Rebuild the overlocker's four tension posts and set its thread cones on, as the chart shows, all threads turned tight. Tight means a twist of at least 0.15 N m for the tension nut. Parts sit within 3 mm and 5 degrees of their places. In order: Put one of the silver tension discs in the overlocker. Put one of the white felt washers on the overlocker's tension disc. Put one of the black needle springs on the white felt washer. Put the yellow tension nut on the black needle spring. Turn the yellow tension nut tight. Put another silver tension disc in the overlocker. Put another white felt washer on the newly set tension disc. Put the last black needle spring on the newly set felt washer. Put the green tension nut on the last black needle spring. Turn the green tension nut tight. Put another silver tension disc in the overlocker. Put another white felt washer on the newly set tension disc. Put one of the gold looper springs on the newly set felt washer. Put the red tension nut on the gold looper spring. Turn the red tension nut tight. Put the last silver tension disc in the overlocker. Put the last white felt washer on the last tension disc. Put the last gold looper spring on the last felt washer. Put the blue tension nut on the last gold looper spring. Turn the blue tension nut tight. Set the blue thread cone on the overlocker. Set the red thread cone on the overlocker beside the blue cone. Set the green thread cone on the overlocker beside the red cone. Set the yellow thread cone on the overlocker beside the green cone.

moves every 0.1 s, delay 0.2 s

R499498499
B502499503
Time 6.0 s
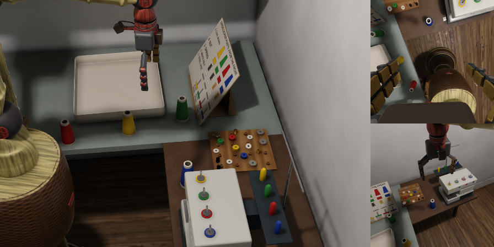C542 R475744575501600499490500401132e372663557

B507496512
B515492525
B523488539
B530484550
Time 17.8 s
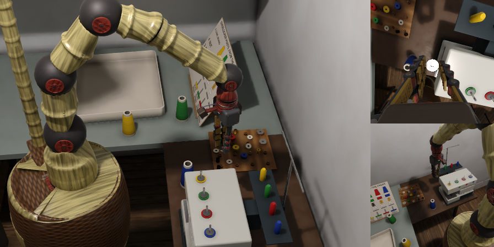C542 R533799555501600501539501408027e448673545

R465494459
R474503469
R484510481499501501500
R493510492
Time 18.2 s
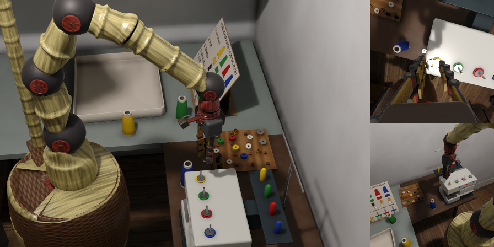C542 R519795539501600501539501408027e433668540

hold
hold
hold
hold
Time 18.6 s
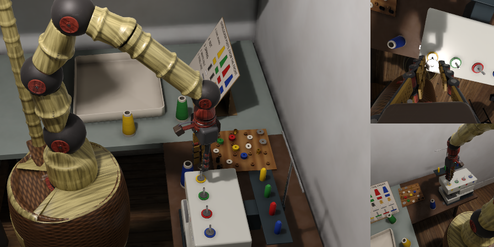C542 R517799536500600500539500408027e432668540

hold
R499502499
R500505499
R499509499
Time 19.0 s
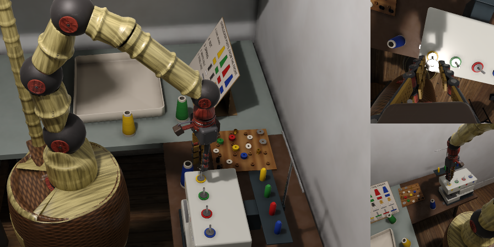C542 R517798535500600500539500408027e432668540

R499511500
R498510500
R499507500
R499507500
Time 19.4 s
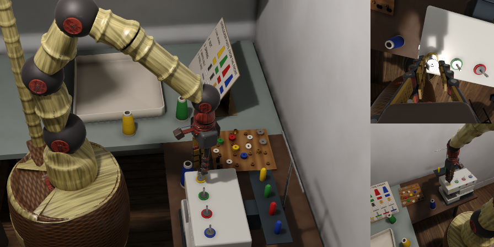C542 R517803535499600500539500408027e435669539

R499509500
R499511500
R499511499
R499511499
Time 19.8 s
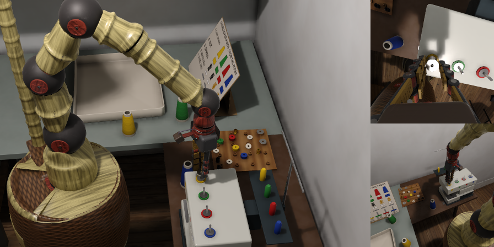C542 R517807535500600500539500408027e437670539

R499510499500500499500
R499508500
R499505500
hold
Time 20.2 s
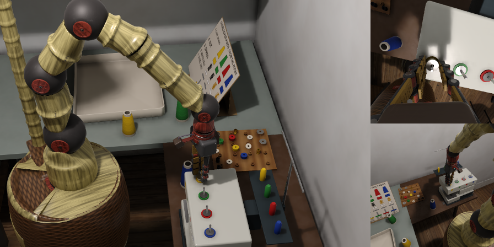C542 R517812535500600500539500408027e440671539

hold
hold
R499499499500500500509
hold
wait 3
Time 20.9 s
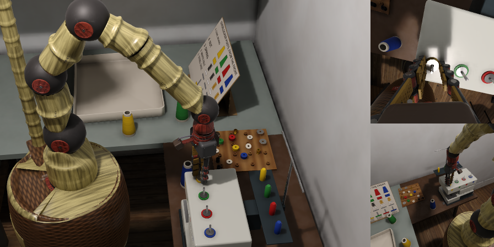C542 R517813535500600500539500408027e441672539

hold
hold
hold
hold
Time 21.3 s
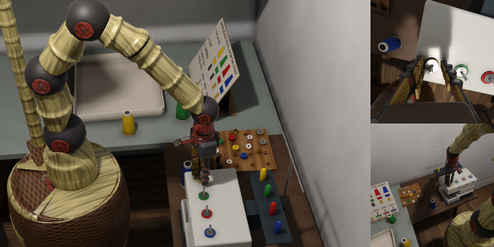C542 R517813535500600500539500408036e441672539

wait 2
R499485500
R500470501
R504457505
R509457511500500500491
R521476523
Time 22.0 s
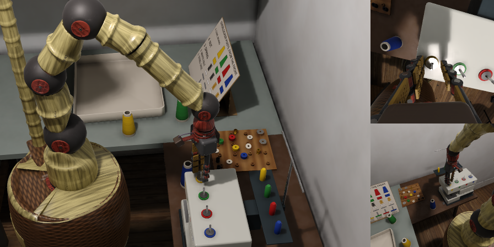C542 R517808535500600500539500408036e437670539

R533499534
R539515541
R540517542
R533519542501501499500
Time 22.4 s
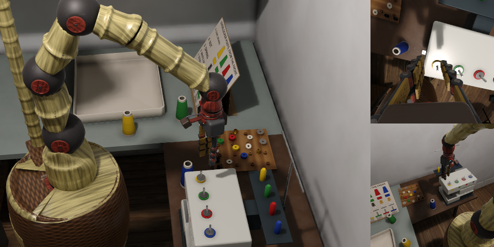C542 R525798544500600500538500408034e439670541

R527524542
R518532541
R513538540
R507543538
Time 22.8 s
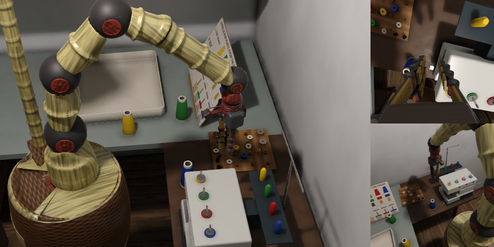C542 R539806561499600499538500407027e455676548

R505544537501501499500
R503545537
R504544537
R503545537
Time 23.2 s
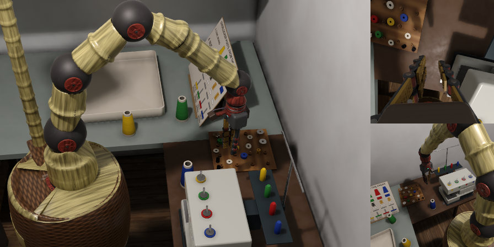C542 R544823577499600500537500407027e468685556

R504545537
R503546535500501500500
R503545530
R502538520
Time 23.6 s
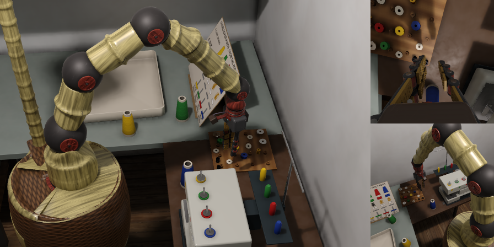C542 R546841592500600500537500407027e478696566

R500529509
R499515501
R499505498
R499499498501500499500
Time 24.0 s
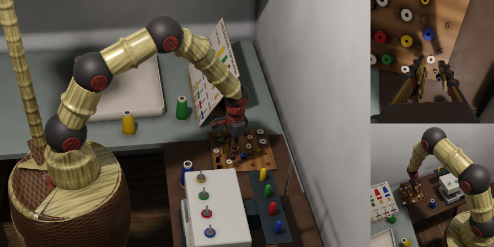C542 R547857602499600499536499407027e486707574

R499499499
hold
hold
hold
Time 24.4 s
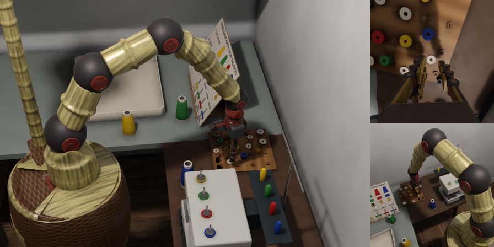C542 R547859601500600500536500407027e486708574

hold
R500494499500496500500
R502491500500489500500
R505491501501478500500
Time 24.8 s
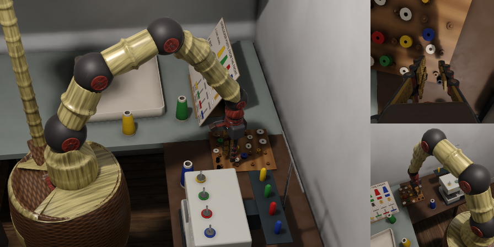C542 R547859601500600500537500407027e486708574

R506496501501468500500
R508498501500463500500
R508499501500462500500
R508499502500462500500
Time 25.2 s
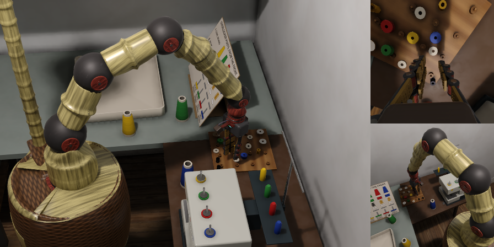C542 R549857602500600500560500420027e486708574

R507500501501463500500
R506504501501468500500
R505508500501475500500
R503506500500486499500
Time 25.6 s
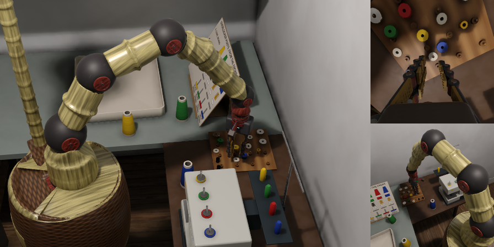C542 R553857603500600500595501468027e488709574

R501501499500495499500
R498498499
hold
R499498499500500500500
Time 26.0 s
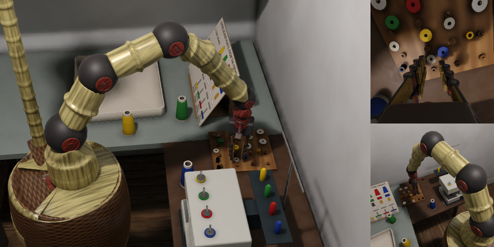C542 R554860603500600500599500485027e489712575

R500499499
R499500500
R498503500
R498507499
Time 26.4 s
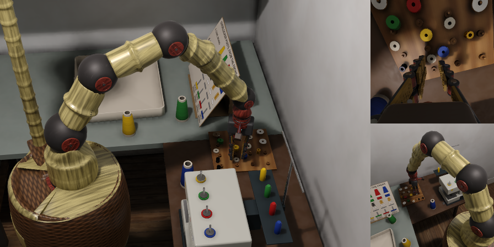C542 R554860603500600500599500485027e489712575

R499510499
R500510499
R500508499
R499505499
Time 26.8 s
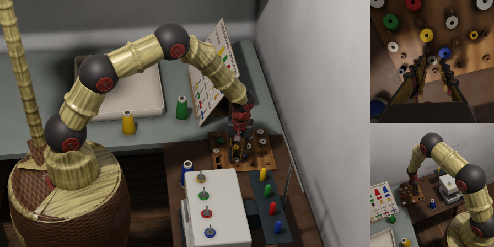C542 R553863603500600500599500485027e490714576

R499502499
hold
R500499499500500500492
hold
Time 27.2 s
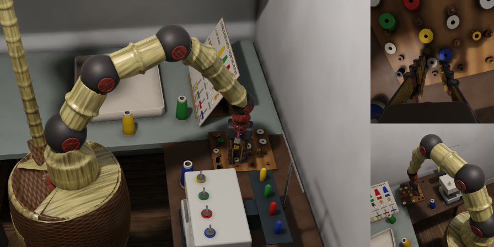C542 R553866603500600500599500485027e491716576

hold
R499498499
hold
hold
hold
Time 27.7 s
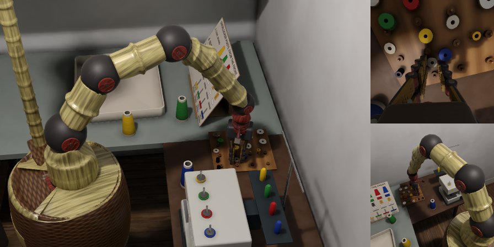C542 R554866603500600500599500485022e492716576

hold
R500485499
R499471499
R498456496500501499500
R493451490500503500500
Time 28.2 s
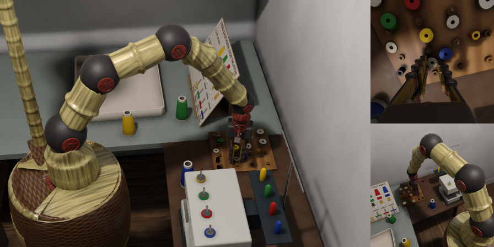C542 R554863603500600500599500485022e491715576

R489450479500507500500
R483456470500510501500
R480460463500512501500
R480461463500512501500
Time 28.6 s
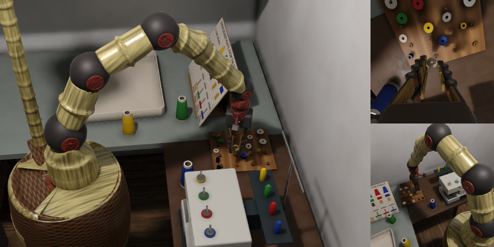C542 R550844598501600500598499478022e482702571

R479460462500512501500
R479460463499512501500
R479460463499512501500
R479461463499512501500
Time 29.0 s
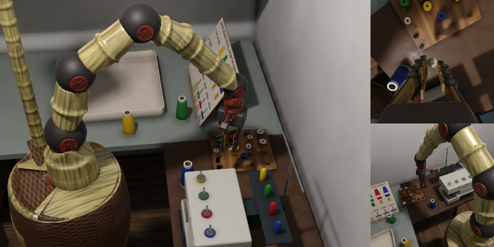C542 R542828583500600501593500462022e471688560

R479461463500512501500
R479461462500512500500
R478463461499513500500
R477468458499513501500
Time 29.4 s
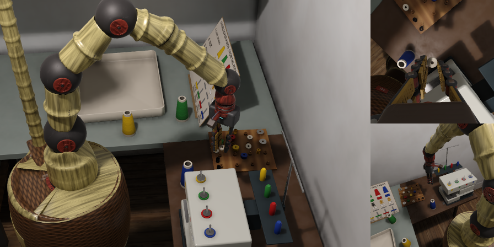C542 R534813568500600501585500448022e456678551

R475474456499513501500
R474480453499512501500
R473486453499512501500
R475492455499511501500
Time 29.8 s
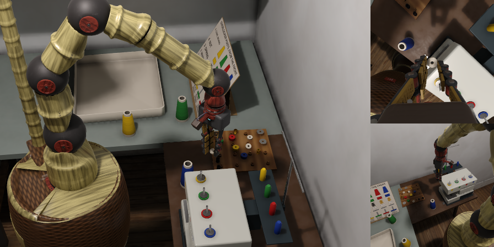C542 R524801551501600501574500433022e441671544

R481503466499508501500
R488510479499505501500
R495510491
R499503497499501500500
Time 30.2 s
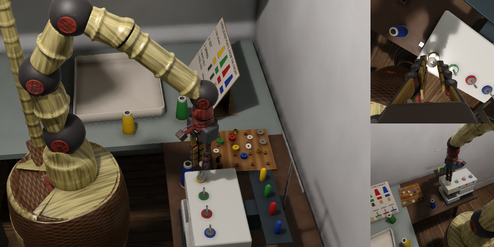C542 R516800535500600501565500424022e432669540

hold
hold
hold
hold
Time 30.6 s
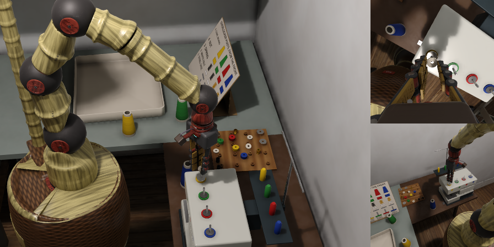C542 R515802534500600500564500423022e432669539

R499499500
R499500500
hold
R499499500
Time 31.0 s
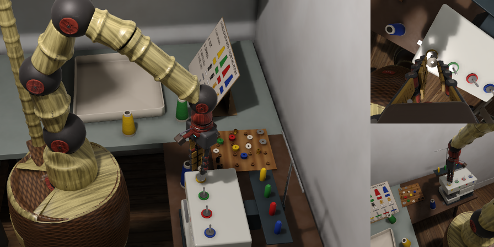C542 R515802534500600500564500423022e432669539

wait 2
R499499500
R499500501
R499503501
R498505500
R498508499
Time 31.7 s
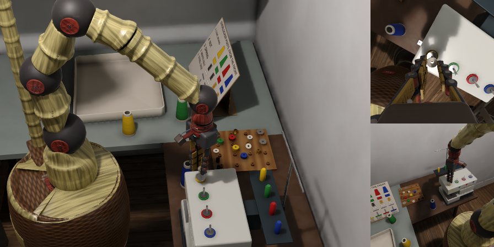C542 R515802534500600500564500423022e433669539

R499508499
R499509500
R499509500
R499510500
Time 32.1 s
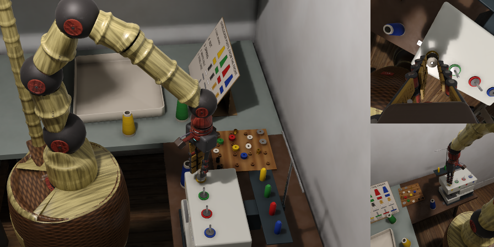C542 R515806534500600500564500423022e435670539

R499509500
R499506500
R499503500
hold
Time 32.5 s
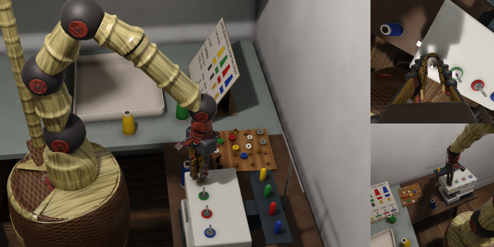C542 R515811534500600500564500423022e438671539

hold
hold
R499499500500500500507
hold
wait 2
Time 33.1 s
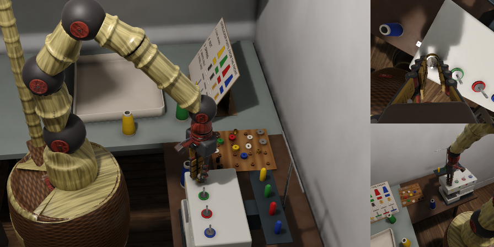C542 R515811534500600500564500423022e438671539

hold
hold
hold
hold
R499485500
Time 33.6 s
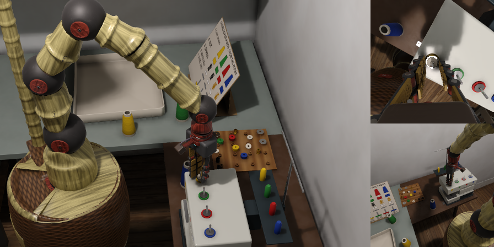C542 R515811534500600500564500423029e439672539

R499471501500500500491
R502460508500499500500
R505464519500498500500
R512481534500496500500
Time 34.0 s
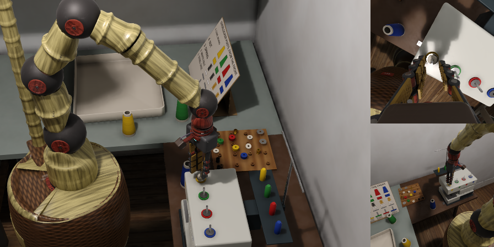C542 R515804535500600500564500423029e435670539

R517503546500495500500
R519520551500494500500
R517527549501494500500
R514534543501494500500
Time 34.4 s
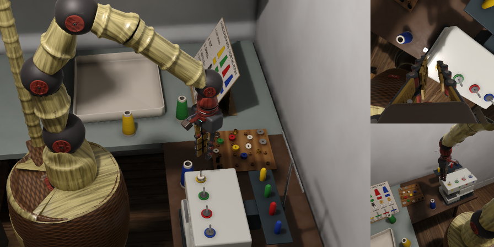C542 R520798547500600499567499426020e435669542

R511541537501494500500
R510546533501494500500
R510547532502494499500
R510548531501494499500
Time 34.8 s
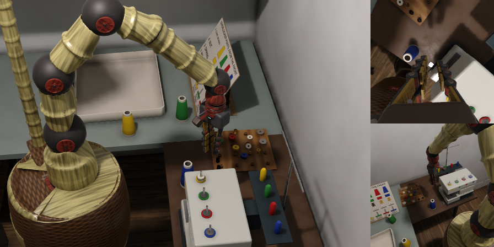C542 R527814567499600499574500433020e449675549

R510548531501494499500
R510549531501494499500
R510548531501494499500
R509548529501495499500
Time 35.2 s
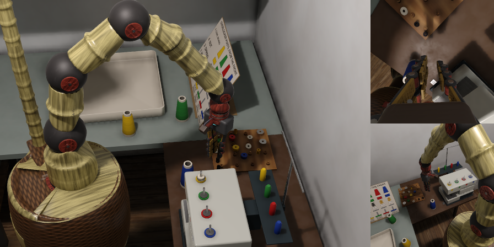C542 R532834580499600499579500439020e464685557

R509547526501495499500
R505540517
R502531508
R499517500
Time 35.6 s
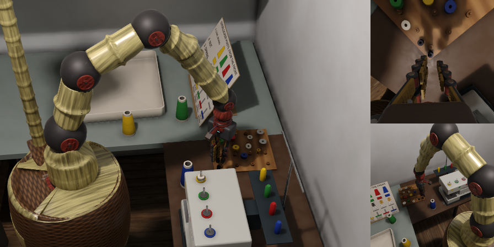C542 R536851590500600499583500445020e477698567

hold
hold
hold
R500499500
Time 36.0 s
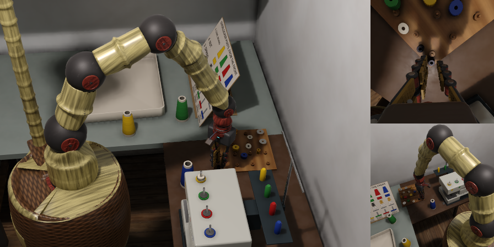C542 R536859592500600500584500446020e481703570

hold
hold
R499499500
R499501500
R499506500
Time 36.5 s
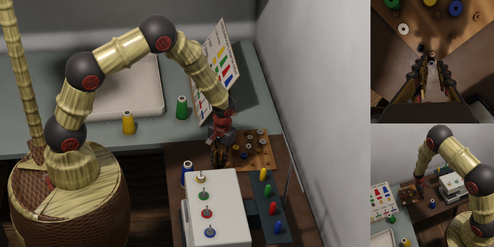C542 R536859593500600500584500445020e481704570

R499509500
R499508499
R499505499
hold
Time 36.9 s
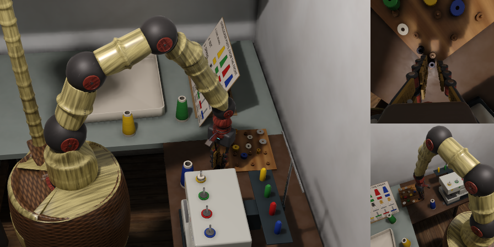C542 R536862593500600500584500445020e482705571

R499499499
R499498499500500500492
hold
hold
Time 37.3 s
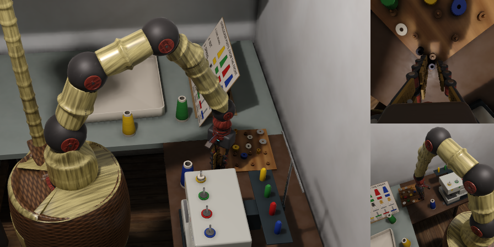C542 R536863593500600500584500445020e483706571

hold
hold
hold
hold
hold
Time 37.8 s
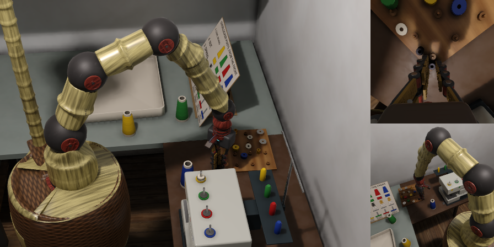C542 R536864593500600500584500445014e483706571

hold
hold
R500498498
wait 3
R499486500
R499473499
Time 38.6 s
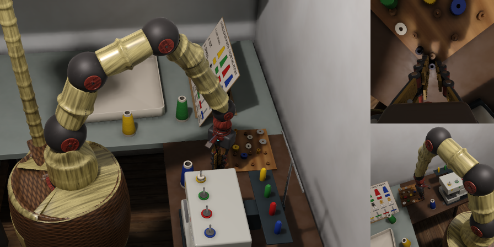C542 R536863593500600500584500445014e483706571

R498458495
R496452488500502500500
R494450480500504500500
R491453472500505501500
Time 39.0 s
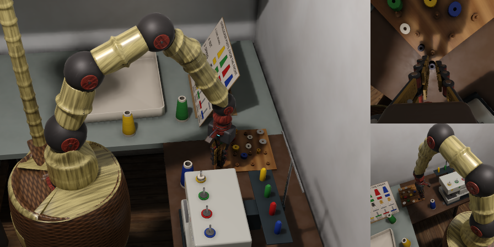C542 R536855592500600500584500445014e478700569

R489455468500505501500
R489455468500505501500
R489455468500506501500
R489455468499506501500
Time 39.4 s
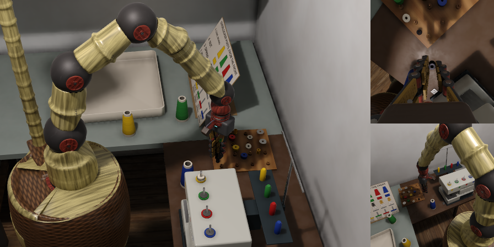C542 R533836582500600500580500441014e467687560

R489455468499506500500
R489455467499505500500
R488457466500505501500
R488459464500506501500
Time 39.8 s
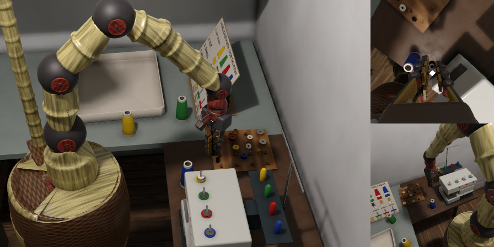C542 R528818569501600501575500434014e453677551

R486465460499506501500
R485472455499506500500
R483481452499505500500
R483488453499505501500
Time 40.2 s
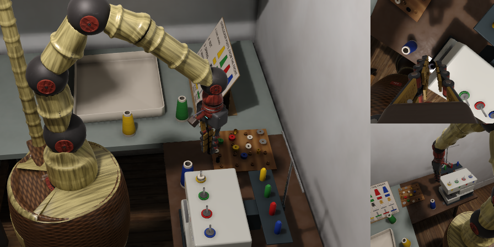C542 R523802555500600501570500428014e439671544

R488499465499504501500
R493508479
R497509492
hold
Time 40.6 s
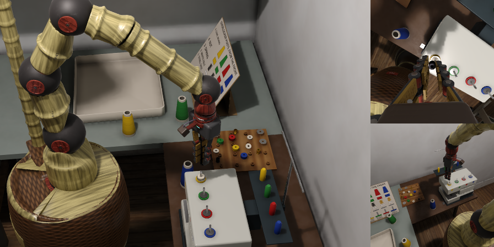C542 R517797537500600501565500424014e431669540

hold
R498499499
hold
hold
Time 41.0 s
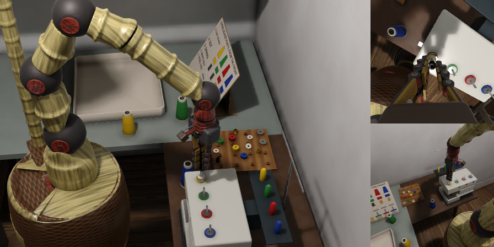C542 R517800535500600500564500424014e432669540

R499501500
R499503500e506499500
R498505500e507500500
R499506500e507501500
